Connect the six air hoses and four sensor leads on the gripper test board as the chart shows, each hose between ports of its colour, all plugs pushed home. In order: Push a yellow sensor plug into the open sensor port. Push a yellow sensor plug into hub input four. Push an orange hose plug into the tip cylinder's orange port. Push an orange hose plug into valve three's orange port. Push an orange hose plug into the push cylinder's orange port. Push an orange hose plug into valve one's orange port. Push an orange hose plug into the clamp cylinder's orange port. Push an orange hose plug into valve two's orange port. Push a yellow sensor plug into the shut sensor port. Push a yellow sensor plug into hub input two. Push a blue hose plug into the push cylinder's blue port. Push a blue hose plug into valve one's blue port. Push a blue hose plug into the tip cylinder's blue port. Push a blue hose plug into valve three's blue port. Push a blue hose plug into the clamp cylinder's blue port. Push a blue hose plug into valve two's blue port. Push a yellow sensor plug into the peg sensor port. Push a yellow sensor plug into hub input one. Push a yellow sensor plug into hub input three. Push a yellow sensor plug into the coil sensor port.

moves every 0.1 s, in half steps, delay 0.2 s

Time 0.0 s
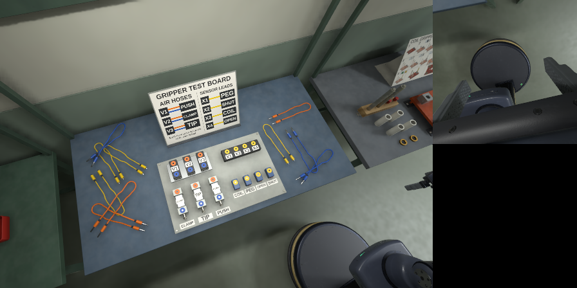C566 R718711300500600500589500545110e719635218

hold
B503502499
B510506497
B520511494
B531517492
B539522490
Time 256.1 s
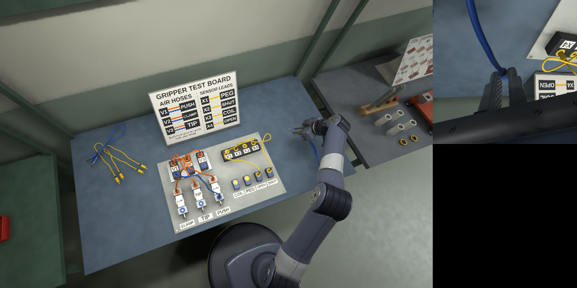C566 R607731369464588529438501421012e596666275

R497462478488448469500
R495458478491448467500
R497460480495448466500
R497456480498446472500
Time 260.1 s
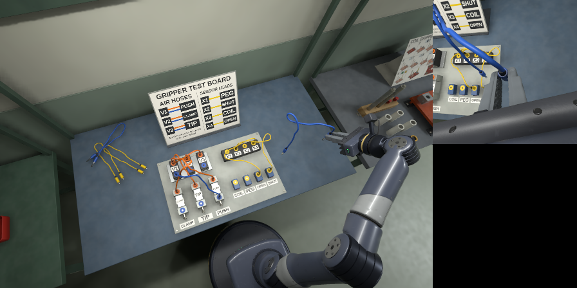C566 R615677338463575554582500557012e588639240

B531464500
B524473501
B514484500
hold
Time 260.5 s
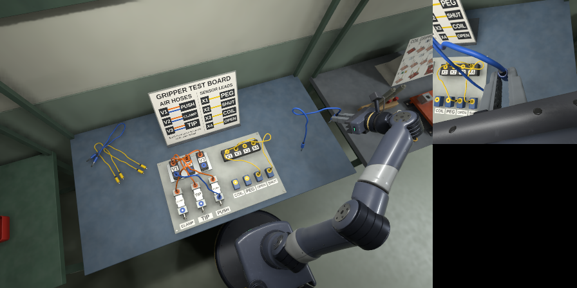C566 R626677359462575554582500557012e599639259

hold
hold
hold
hold
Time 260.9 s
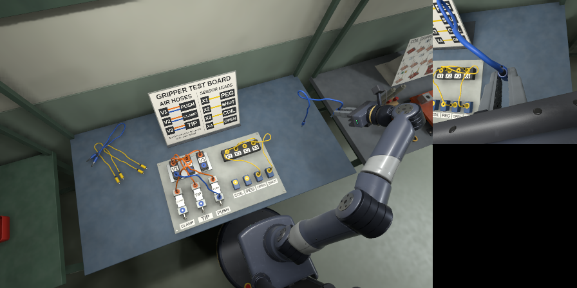C566 R628677363462575554582500557012e601639263

hold
R500498498
hold
hold
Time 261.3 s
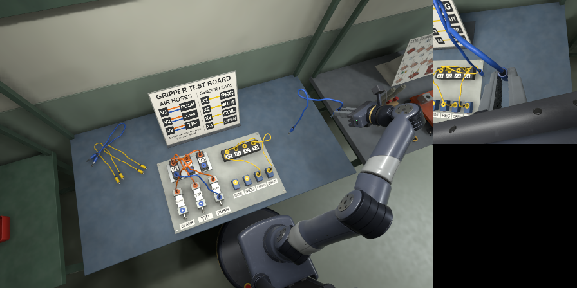C566 R628677363462575554582500557012e601639264

hold
R496496499
R483486492
R467474482
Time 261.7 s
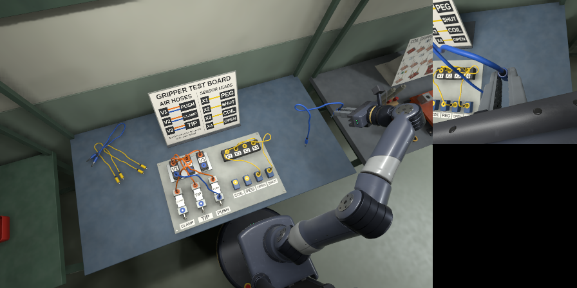C566 R628677363462575554582500557012e601639263

R448460473
R432448465
R419436459
R411430456
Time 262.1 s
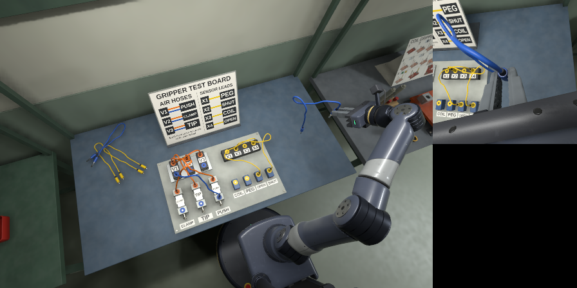C566 R621672359463575554582500557012e597637259

R404428453
R404426451
R406426453
R404428453
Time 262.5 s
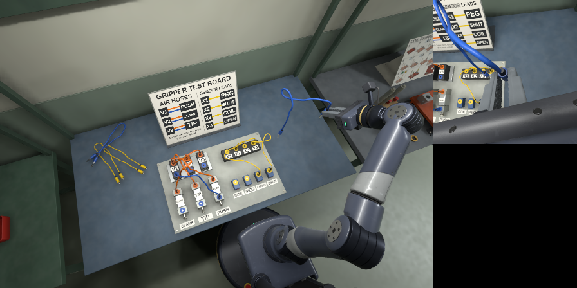C566 R602657350463575554583500556012e588635246

R402430453
R404432451
R402440447
R399448444
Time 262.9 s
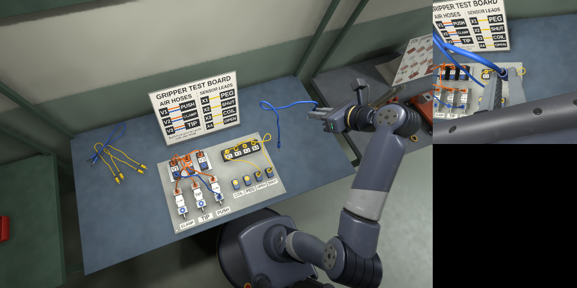C566 R581642339463575554583500556012e584635235

R398460438
R395468432
R393476430500498500500
R395486428
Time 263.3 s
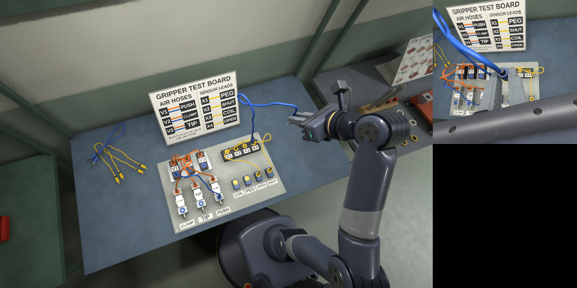C566 R560631326463575555583500556012e587636227

R397490428
R399492429
R397492430
R395492428
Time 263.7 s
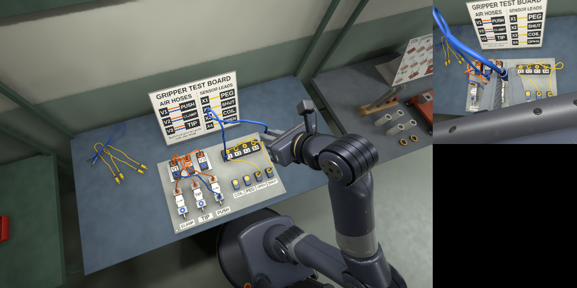C566 R537627310463575555583499556012e596637227

R393492426
R393494426
R393494426
R393496428
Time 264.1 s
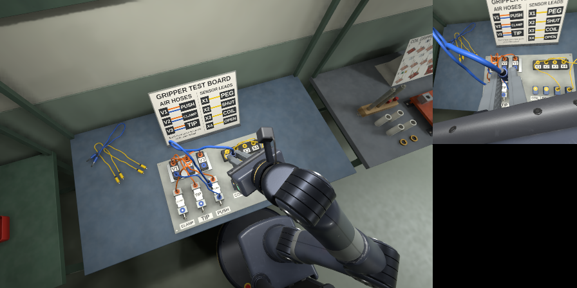C566 R516624295463575555583500556012e595636238

R389506431
R390520437
R393536446
R397552458
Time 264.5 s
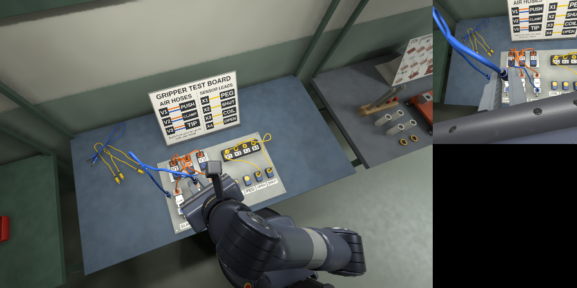C566 R492624279463575554583500556012e576636243

R399568468
R404578475
R408584481
R411584484
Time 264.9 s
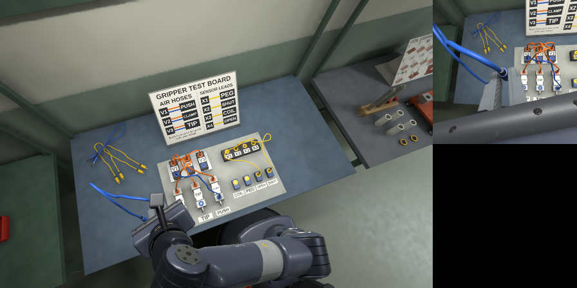C566 R469634269463575554583500556012e558639241

R411584484
R411584484
R413586484
R415588484
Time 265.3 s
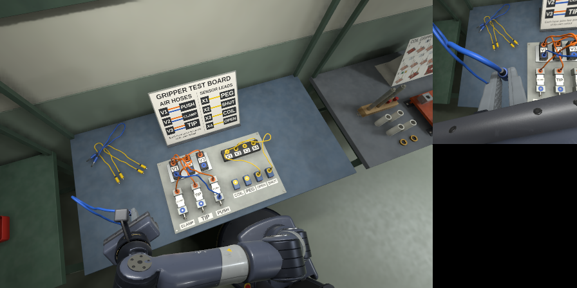C566 R448653265463575554583500556012e546645239

R423592485
R434600487
R467604495
R502606502
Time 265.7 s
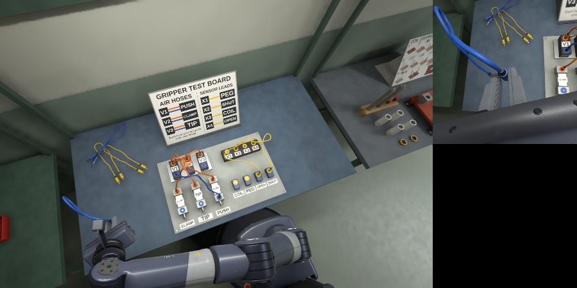C566 R429673261463575554583500556012e530654237

R546586512
R579570519
R602558524
R613554525
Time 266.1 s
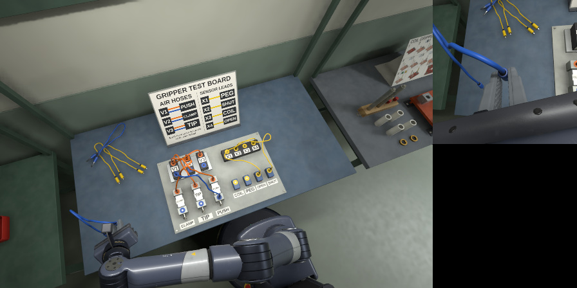C566 R427695261463575555583500556012e533652237

R617550526
R617546528
R615546528
R619548528
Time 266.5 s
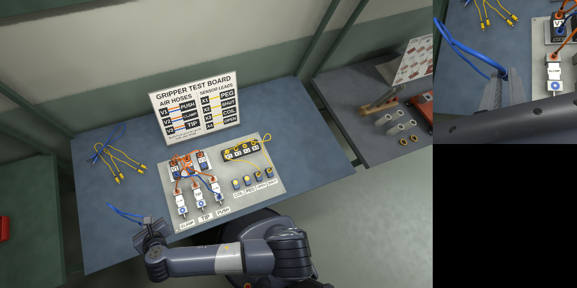C566 R450708267462575554582501557012e553641240

R617548530
R613550530
R604560534
R588568536
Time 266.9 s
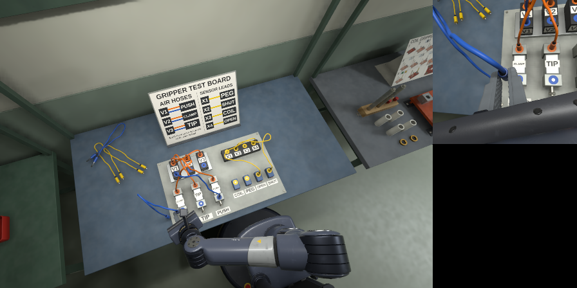C566 R475719273462575554582501557012e572636242

R556570537
R525566533
R504550526
R498532516
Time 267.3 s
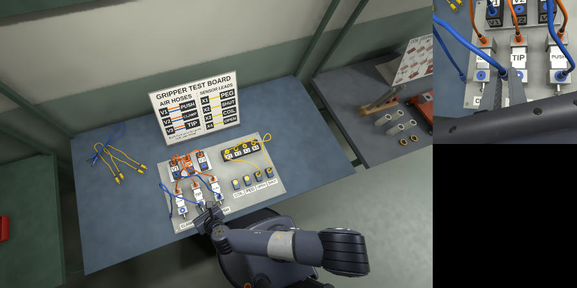C566 R493733280462575554582501557012e580635243

R499516508498500500500
hold
R502498500500500500500
hold
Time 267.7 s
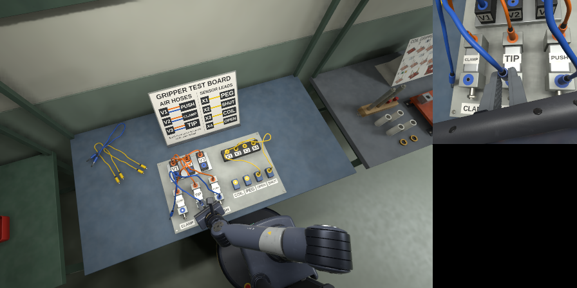C566 R493741284463575554582500557012e572636244

hold
R500504502502500500500
R502508502504500499500
R502510502504500499500
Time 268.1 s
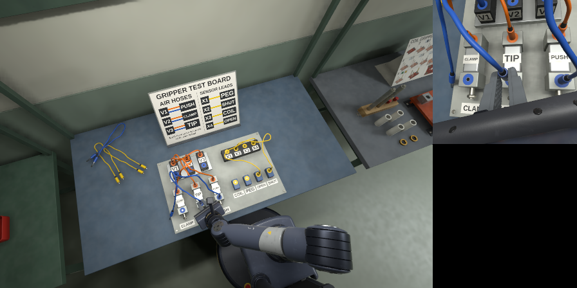C566 R494741284463575554582500557012e573636244

R502510502
R502510502
R504510499
R502510500
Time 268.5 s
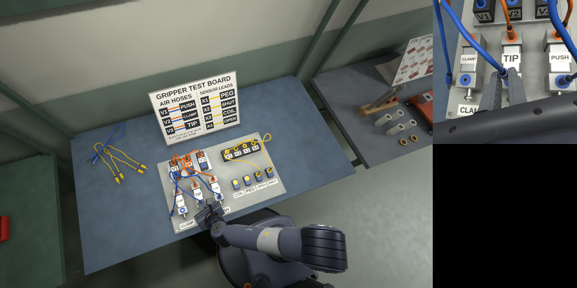C566 R493743285463574556582498557012e570637244

R502510500
R502510502
R502506500
hold
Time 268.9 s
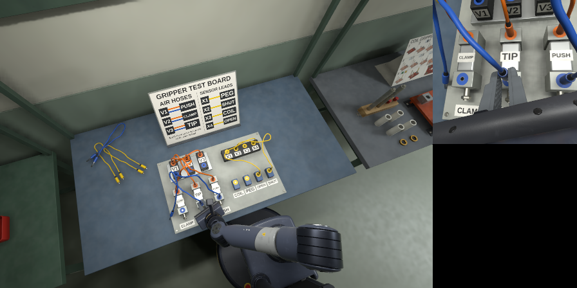C566 R494746285463574556583498556012e567637245

hold
hold
hold
R502500502
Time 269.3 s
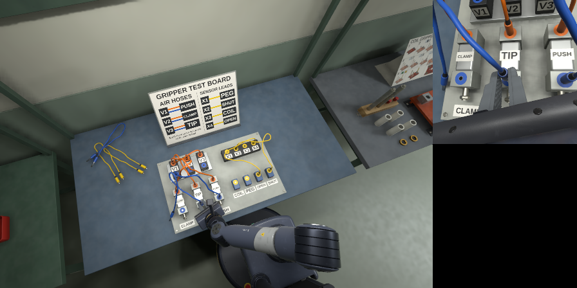C566 R494747285463574556582498557012e567637245

hold
hold
hold
R504506501
R504512501
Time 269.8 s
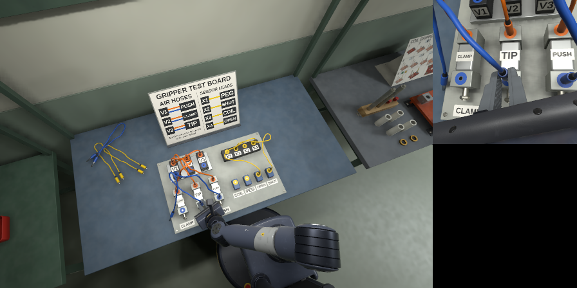C566 R494747285463574556582499557012e567637245

R504516501
R502520502
R502520502
R504522501
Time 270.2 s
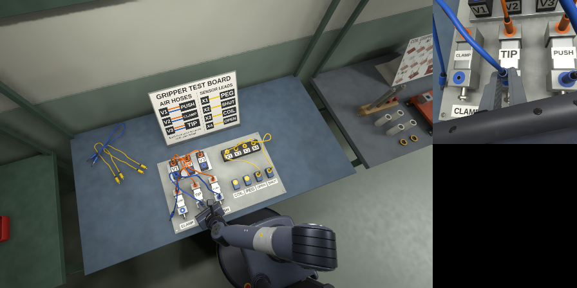C566 R494749285462574556582499557012e565638245

R504528501
R504530501
hold
hold
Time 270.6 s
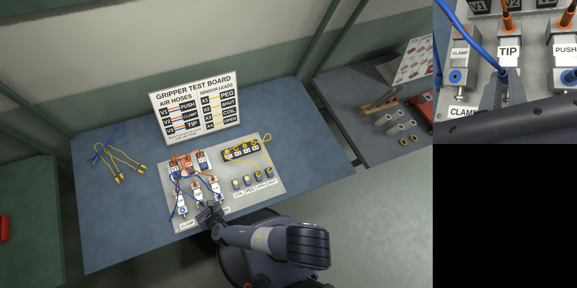C566 R494752285462573556582499557012e562638245

hold
hold
R502508502
R502502502497500496513
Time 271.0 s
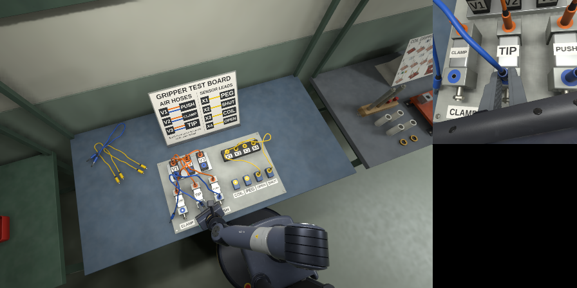C566 R494752285462573557582499557012e561639245

hold
R502500502
hold
hold
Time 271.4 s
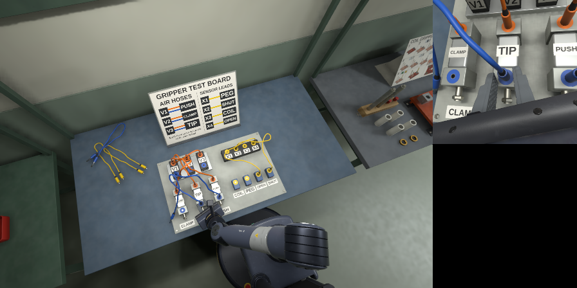C566 R494752285463574556582498557025e561639245

hold
R510484488
R519464475
R523446462500502500500
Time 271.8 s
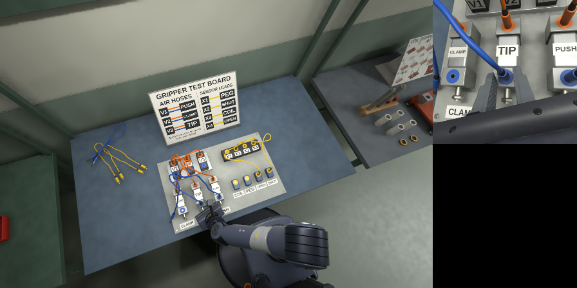C566 R494752285463574556582498557025e561639246

R519442461498508498500
R496456472487520492500
R470478488474534488500
R457490496466544487500
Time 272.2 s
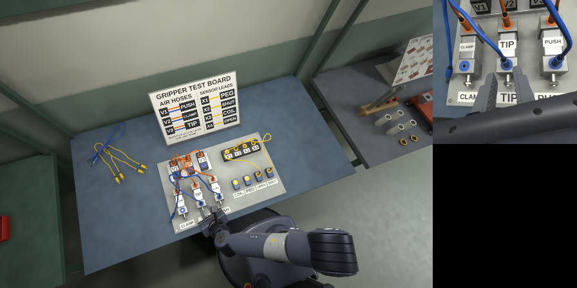C566 R498741277466576556585498553025e574636242

R455492496462546487500
R453494497460548489500
R451496497461548493500
R451496497459548498500
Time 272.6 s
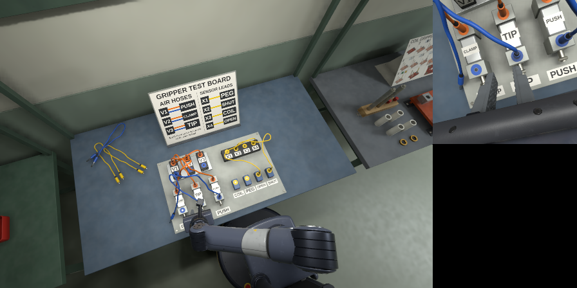C566 R488738275491591541597499523025e565638244

R451494497460548502500
R449496497460548506500
R445500496461548510500
R443506494463548513500
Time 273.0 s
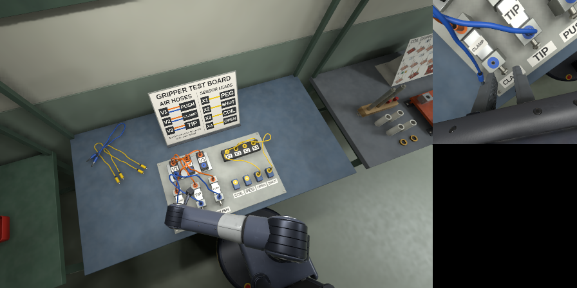C566 R477737274502599512599499486025e551642250

R441514494468544515500
R452534493477530511500
R467552493489514508500
R483550492496504503500
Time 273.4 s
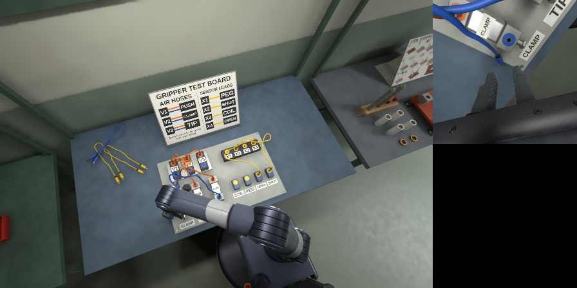C566 R464740273493599487589500455025e542648256

R495534493
R501516496
R502504498
R502500500
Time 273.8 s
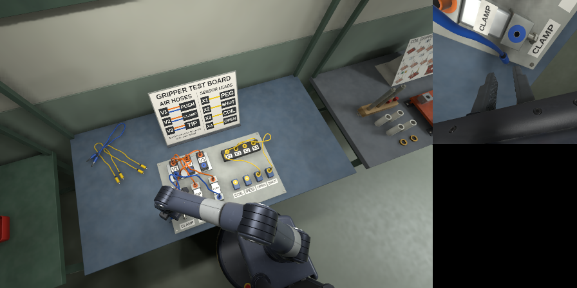C566 R460749271491598483587499451025e536652258

hold
R502500500502500502500
R502510498505496505500
R501520496507492509500
R501530496512488514500
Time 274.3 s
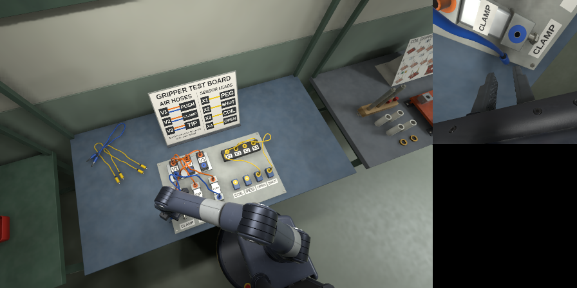C566 R460750271491598484587500451025e536652258

R501534494514486516500
R503534495510492511500
R504530499
R505522505500500502500
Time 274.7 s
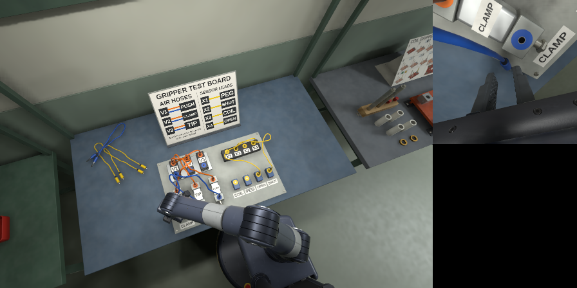C566 R460756270483598491591512459025e537651256

R505514505
R503506504
hold
hold
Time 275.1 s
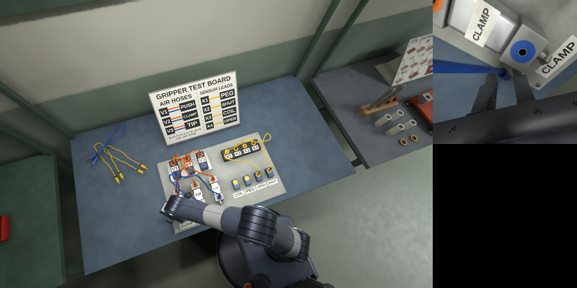C566 R461761271481598492591515460025e535652257

R502502502500500500475
hold
R500502502
hold
hold
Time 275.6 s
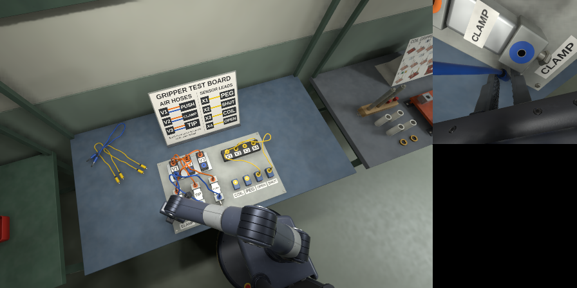C566 R461761271481598492591514460015e535652257

hold
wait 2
R502478502
R503454504
R507426503500498500500
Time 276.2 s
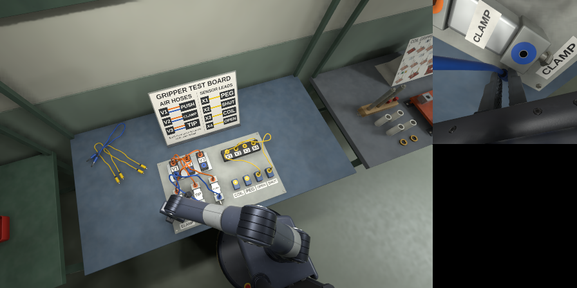C566 R461761271481598492591515460012e535652257

R514410502500494500500
R539400503504482497500
R567404501505466495500
R589424498507452493500
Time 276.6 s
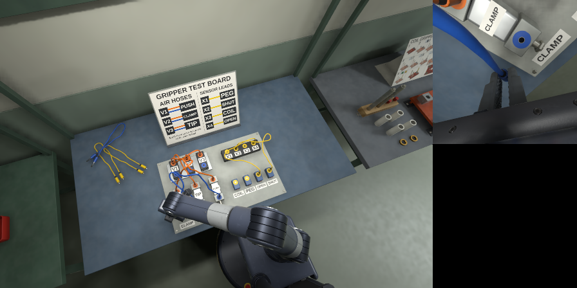C566 R462747272481598492591515462012e542647255

R600446496509444493500
R609460497511440494500
R609468499511438494500
R609470503512438496500
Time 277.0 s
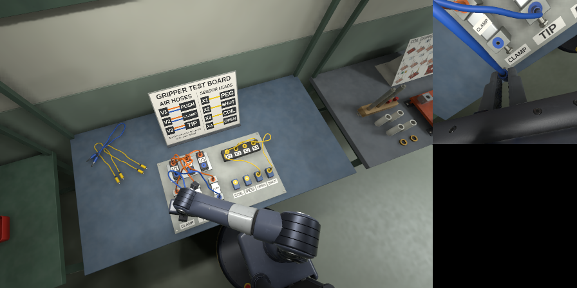C566 R480731271487599492599513495012e560639251

R605474511510440497500
R593476529508444497500
R573482548503448495500
R550488568503450495500
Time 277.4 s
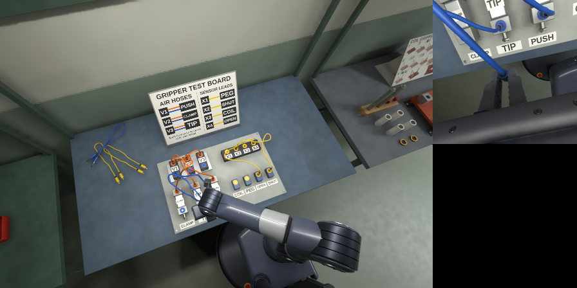C566 R503724272491600496591509540012e579635245

R526496581506450499500
R507500590516452510500
R492500590523456523500
R486500585525458531500
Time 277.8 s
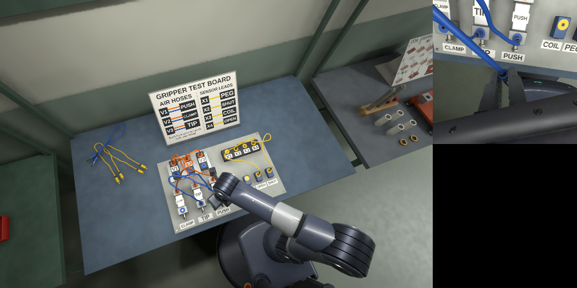C566 R514721286495600497569506572012e583635244

R483500579521458531500
R486500571518464530500
R487500566516468528500
R486500559512470527500
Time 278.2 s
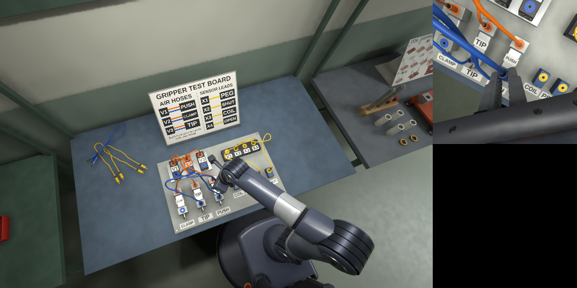C566 R511721304475596507541504591012e582635245

R486500557510470527500
R486504557508468527500
R484508555506470527500
R472524557504472526500
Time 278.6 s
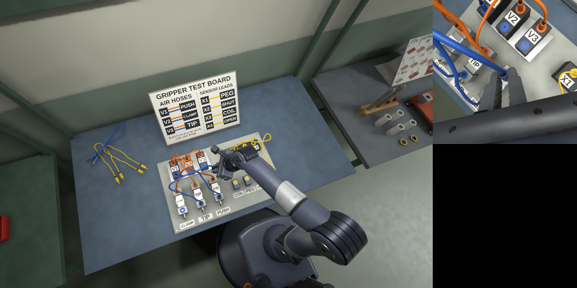C566 R507722317454588507518502598012e579636251

R459544556503474524500
R459558536502482514500
R467562509501492506500
R479550497
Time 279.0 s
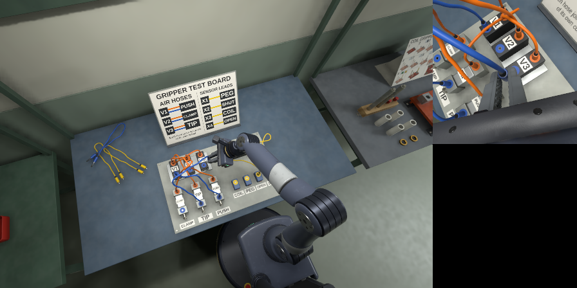C566 R501727330437578497495500600012e572640267

R493534497
R500516498
hold
R502500498
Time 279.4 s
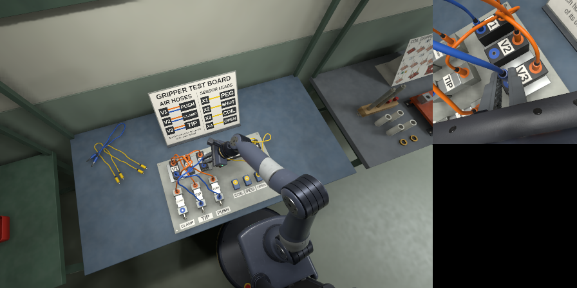C566 R496738331435576495492500600012e567644275

hold
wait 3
R502500498
R503504495498500502500
R503508495
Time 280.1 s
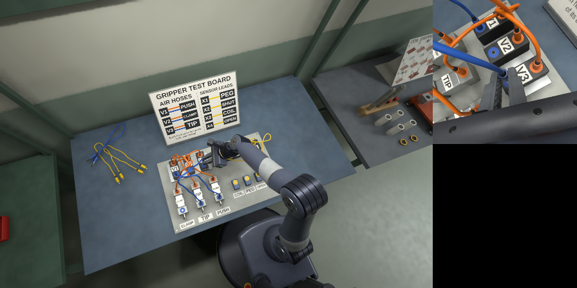C566 R495739331436576495492500600012e567644276

R504510497
R502510500
R502510500
R502510500
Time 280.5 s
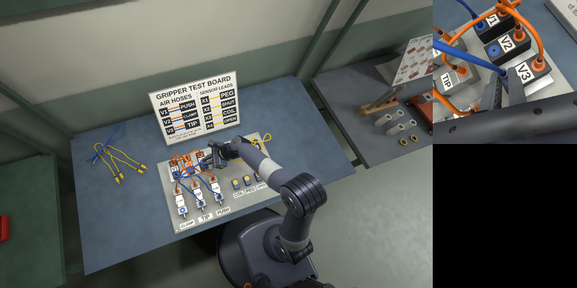C566 R496741330435576494492500600012e566644276

R502510500
R502510500
R502508498
R502504498
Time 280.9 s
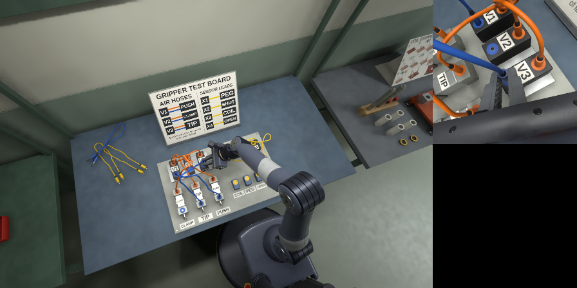C566 R496743330435575494492500600012e566645278

hold
hold
hold
hold
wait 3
